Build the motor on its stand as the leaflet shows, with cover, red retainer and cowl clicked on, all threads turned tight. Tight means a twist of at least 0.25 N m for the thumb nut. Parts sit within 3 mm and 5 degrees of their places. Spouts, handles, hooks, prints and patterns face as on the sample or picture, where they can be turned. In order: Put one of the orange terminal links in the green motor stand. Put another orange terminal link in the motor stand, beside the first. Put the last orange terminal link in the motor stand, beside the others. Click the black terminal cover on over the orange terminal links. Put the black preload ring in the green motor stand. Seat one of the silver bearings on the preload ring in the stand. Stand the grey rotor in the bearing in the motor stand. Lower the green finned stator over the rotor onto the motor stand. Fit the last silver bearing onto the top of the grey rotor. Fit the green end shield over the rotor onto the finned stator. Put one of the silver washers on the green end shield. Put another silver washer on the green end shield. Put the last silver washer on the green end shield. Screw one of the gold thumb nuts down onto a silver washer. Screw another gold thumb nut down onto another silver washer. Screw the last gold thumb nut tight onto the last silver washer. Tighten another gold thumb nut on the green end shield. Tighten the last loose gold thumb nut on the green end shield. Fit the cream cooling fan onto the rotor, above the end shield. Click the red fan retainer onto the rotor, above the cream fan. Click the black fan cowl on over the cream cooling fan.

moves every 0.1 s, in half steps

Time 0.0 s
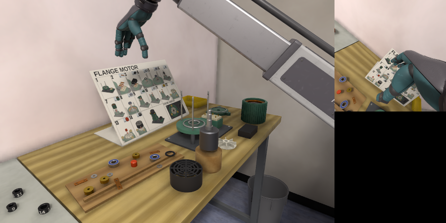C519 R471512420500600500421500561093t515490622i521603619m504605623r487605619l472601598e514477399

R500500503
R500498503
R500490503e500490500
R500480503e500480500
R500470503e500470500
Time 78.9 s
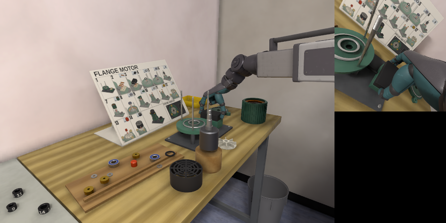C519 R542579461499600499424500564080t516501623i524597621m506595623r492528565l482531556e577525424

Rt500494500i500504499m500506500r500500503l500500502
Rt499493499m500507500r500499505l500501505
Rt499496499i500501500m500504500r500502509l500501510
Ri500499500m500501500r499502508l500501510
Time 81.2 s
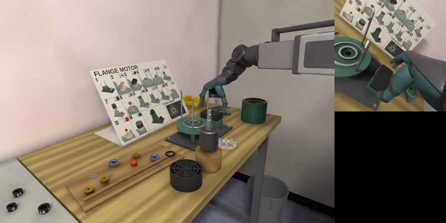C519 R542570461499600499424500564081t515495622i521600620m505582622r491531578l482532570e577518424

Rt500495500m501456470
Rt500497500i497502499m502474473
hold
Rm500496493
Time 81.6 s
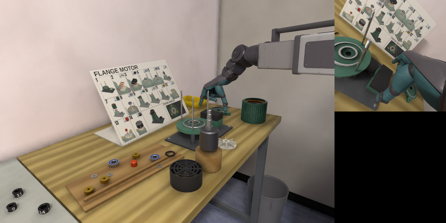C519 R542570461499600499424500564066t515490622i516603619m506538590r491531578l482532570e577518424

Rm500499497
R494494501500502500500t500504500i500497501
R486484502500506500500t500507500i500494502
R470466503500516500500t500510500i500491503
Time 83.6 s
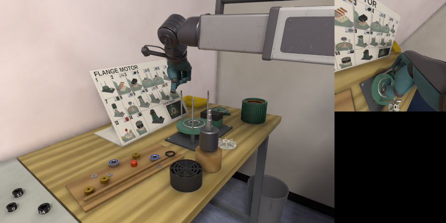C519 R503548433500600503521497598016t517523604i517572606m506537587r491531578l482532570e522501389

R482552411498538499500
R481552413498538499500
R481552413498538499500
R483554420498534499500
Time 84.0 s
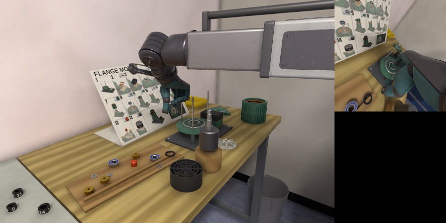C519 R500559414501600504547496588016t517523604i517572606m506537587r491531578l482532570e512510374

R486558432497530498500
R489562454496520499500
R494562478497510500500
R498552493497504500500
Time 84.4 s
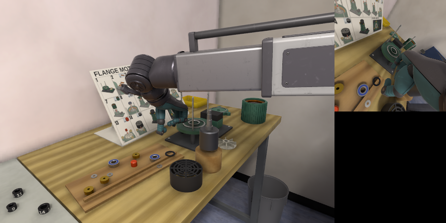C519 R498572403502600504560496580016t517523604i517572606m506537587r491531578l482532570e506521367

R500538500
R500522503
hold
hold
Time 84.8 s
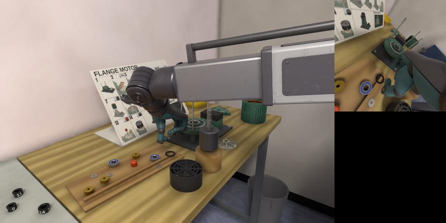C519 R498577403502600503561497579016t517523604i517572606m506537587r491531578l482532570e506525367

hold
hold
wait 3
R502518501
R500538500
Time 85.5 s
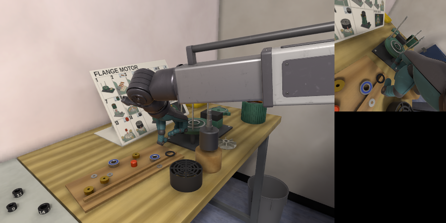C519 R498580403502600503561497579016t517523604i517572606m506537587r491531578l482532570e506526368

R499558502
R499566502
R500552503
R502530501
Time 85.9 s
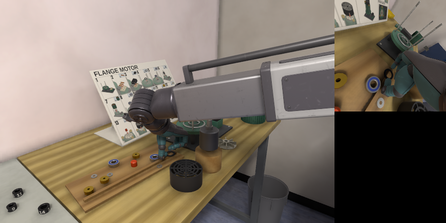C519 R498591403502600503561497579016t517523604i517572606m506537587r491531578l482532570e505536368

hold
hold
R499502502
hold
hold
Rt501500500
hold
R500502503
R500504503
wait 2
Rt501503501i500496500
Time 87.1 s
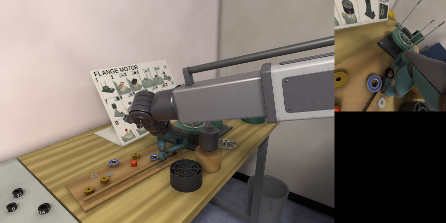C519 R498592403502600502561497580016t517524604i517572606m506537587r491531578l482532570e505537368

R500502503t501505500i501495499
Ri500499499
hold
hold
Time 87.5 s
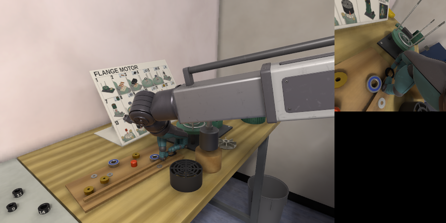C519 R498592403502600502561497580012t517528603i517572605m506537587r491531578l482532570e505537368

Rt500502501
R499504502
hold
Rt501502501
R500502503
hold
Ri500499500
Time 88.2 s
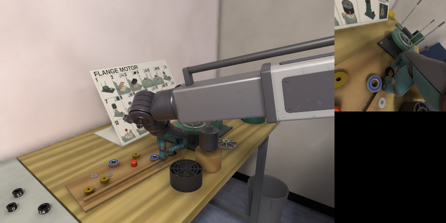C519 R497592403502600502561497580010t517530604i517572605m506537587r491531578l482532570e505537368

hold
hold
Rt500498500i500498500m500499499
Rt501501499i501495499m500498496r500499497l501500498
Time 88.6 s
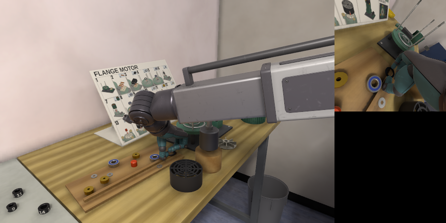C519 R498592403502600502561497580010t517530604i517572605m506537587r491531578l482532570e505537368

Ri501495498m500498496r500499496l502499496
Rt501502499m500498496r500499496
Rm500498496r500499496l502499496
Rt500502499i500497499m500498496r500499496l501499496
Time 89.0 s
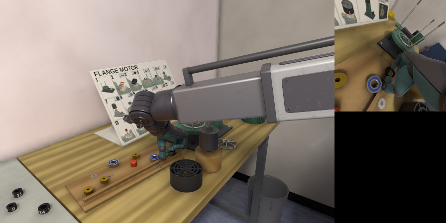C519 R498592403502600503561497579007t518530603i518570604m506534582r492530574l483531566e505537368

Rm500499496r500499496l501499496
R499500502m500499496r500499496l501500497
R500498500m500499496r500499496l501500498
R500488503t501503500m500499496r500499496l500501498
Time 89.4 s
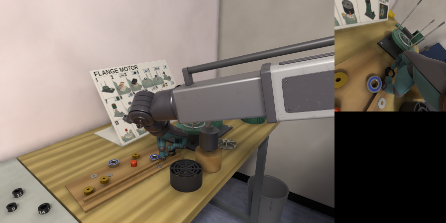C519 R497592403502600503561497579006t517529603i517569604m506532577r492529570l484530561e505537368

R502476507500496500500
R504458518500490500500
R507436530498480499500t500503499i500496499m500501498r500500498l501500500
R511418541500474497500
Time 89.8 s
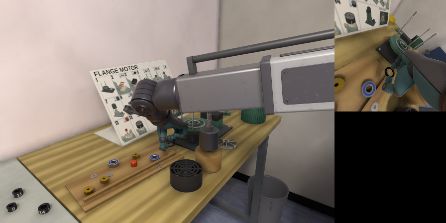C519 R498583406502600502554497584006t518530604i517569605m506532574r492528568l483531559e508530369

R514410548500468497500
R511406551500466497500
R513404552500466497500
R513404552500466497500
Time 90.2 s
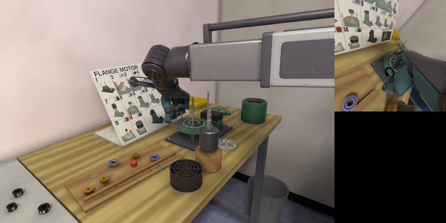C519 R501563416504600502533497594006t517530604i517569605m506533572r492528567l483531559e515513376

R513404552500466497500
R513404552500466497500
R513404552500466497500
R514410551501466498500
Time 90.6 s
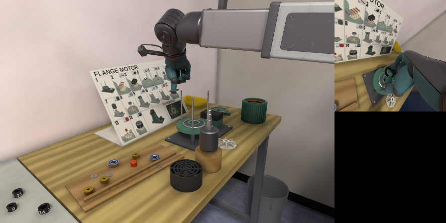C519 R504543427506600502508497600006t517530604i517569605m506533572r492528567l483531559e523496384

R517420548501466498500
R523452540501466498500
R531496529501466496500
R541540519501466496500
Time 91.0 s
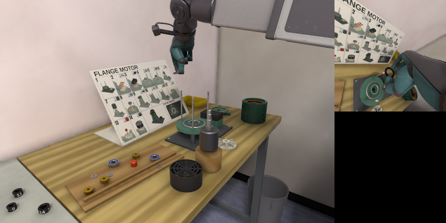C519 R509532435507600504483497599006t517530604i517569605m506533572r492528567l483531559e533487390

R550574510501466498500
R551592506501466498500
R548596503501470498500
R538594503501476498500
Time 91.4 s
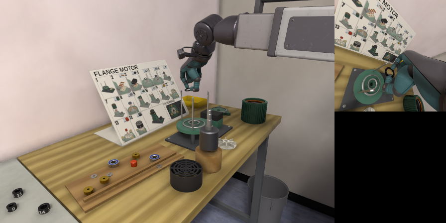C519 R519550436508599507460497591006t517530604i517569605m506533572r492528567l483531559e547502392

R524592501501484498500
R512588501
R504582501500498500500
R502568501
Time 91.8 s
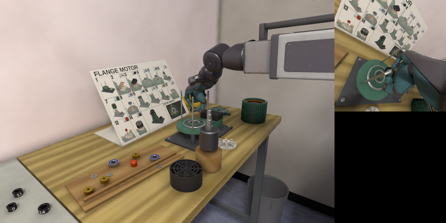C519 R522569437508599508453496588006t517530604i517569605m506533572r492528567l483531559e552517392

R499546502
R499526502
hold
hold
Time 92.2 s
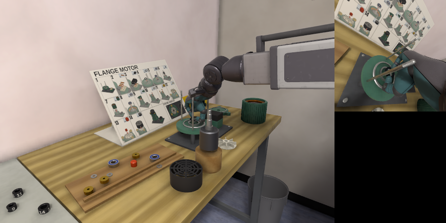C519 R522575437508599508453496588006t517530604i517569605m506533572r492528567l483531559e552523392

hold
R500502500497500508500
R500504500491500518500
R499506502490500520500
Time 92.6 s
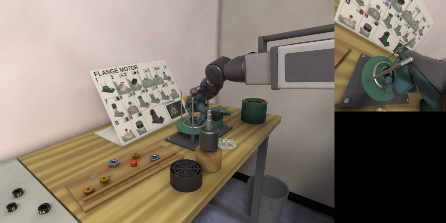C519 R522576436502600505453496588006t517530604i517569605m506533572r492528567l483531559e554523393

R500506503
R502498501504500495500
hold
hold
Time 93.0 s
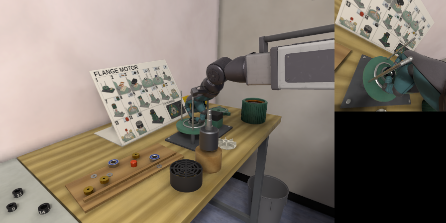C519 R522576436502600506453496588006t517530604i517569605m506533572r492528567l483531559e554523392

R500500503
hold
hold
R500502503
R500506503
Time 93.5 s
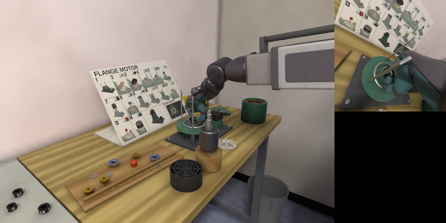C519 R522576436501600506453495588006t517530604i517569605m506533572r492528567l483531559e554523392

R500510500
R500512500
R499512502
R500512503
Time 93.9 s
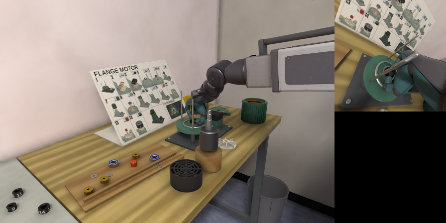C519 R522578436501600506453496588006t517530604i517569605m506533572r492528567l483531559e554525392

R500510503
R500506500
hold
hold
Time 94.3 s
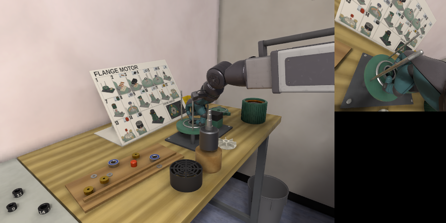C519 R522579436501600506453496588006t517530603i517569605m506533572r492528567l483531559e554526392

Ri500497499
R500502503499500502500t500501500i500499500r500500499
Rt500499500i500501500r500499500
Rr499500500
Rt500499500i500502500r500501500
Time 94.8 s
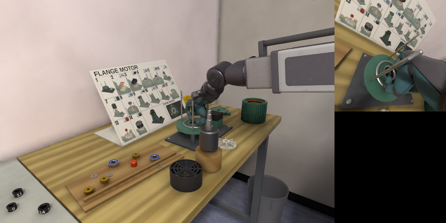C519 R522579436501600505453496588007t517529603i517569605m506533572r492528568l483531559e554526393

Rt500498500r500500499
Rt500496501i500504500r500500499
Ri499505500
Ri499505501
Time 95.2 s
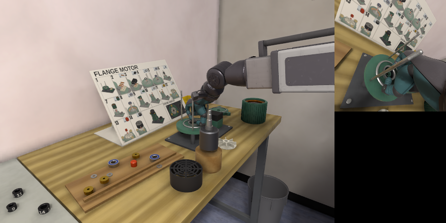C519 R522579436501600506453496588012t517526604i517572604m506533572r492528568l483531559e554526393

Ri499505501
Ri499503501
Rt499499499
Ri500498500
Ri500497500
Rt500499501m500501506r500500503l499501504
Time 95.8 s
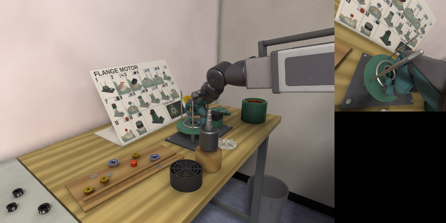C519 R522579436501600506453496588014t516525603i517575605m506533572r492528568l483531559e554526393

Rm500501508
R500492500i500498500m500501506r500501503
R500480500i500497500r500501502l500500502
R500454503t500499500m500501502r500501502l500500502
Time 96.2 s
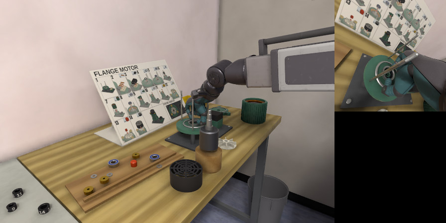C519 R522577436501600505453496588014t516524604i517573605m506534580r492529571l482531563e554524392

R500430503i500500499m500501503r499501503l500500502
R500414503i500501500m500501503r499501503l500501502
R500408503m500501503r500501503l500501502
R499406502m500501503r500501503l500501502
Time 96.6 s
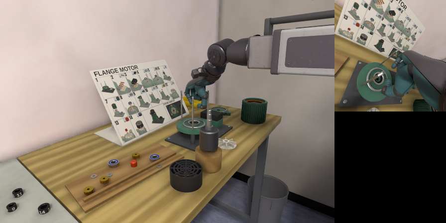C519 R522560436501600505453496588016t516523604i517573605m506535583r491530575l482532566e555511393

R499408502m500501503r500501503l500500505
R499426502m500501503
R500448503
R499474502
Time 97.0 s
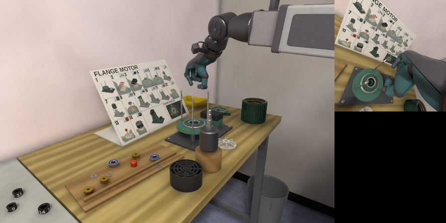C519 R522544436501600505453496588016t516523604i517573605m507536586r491531578l482532570e555498393

R499492502
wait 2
Rt501499501i500501501
Rt501495506i500507508m499505509
Rt501485514i500517513m498523527
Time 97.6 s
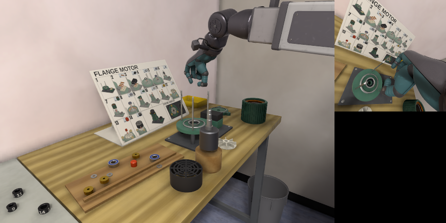C519 R522543436501600505453496588020t517522606i517575608m506537589r491531578l482532570e555497393

Rt499475516i504525511m499545534
Rt498474511i506519506m501554524
Rt498482504m502544510
Ri504505499m501527500
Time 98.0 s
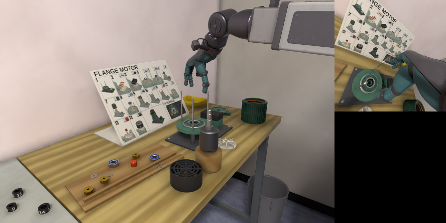C519 R522543436501600505453496588089t516493622i522600620m506593624r491531578l482532570e555497393

Ri502503499m500512499
hold
R494500498t500503500i500498501m500496500
R482498491t500507500i500495502m500492500
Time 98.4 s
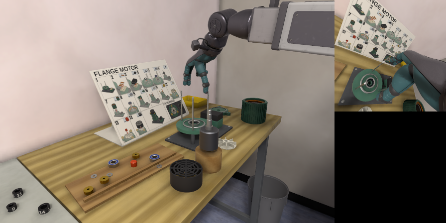C519 R522543436501600505453496588093t515491622i524603619m506604623r491531578l482532570e554497392

R461496478500500497500t500510500i500492502m500489500
R436492462t499511500i500491502m500489500
R419498449500500497500t499511500i500491502m500489500
R411510445501500496500t500511500i500493502m500489500
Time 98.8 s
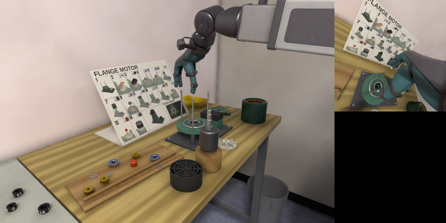C519 R510542428502600505453496588072t515504622i524592622m506590623r491531578l482532570e544496387

R409526444t500509500i500492501m500489500
R411540445500500497500t500507500i500491500m500495500
R413552446498500496500t500505500i500490500m500495500
R414554448t500505500i500497500
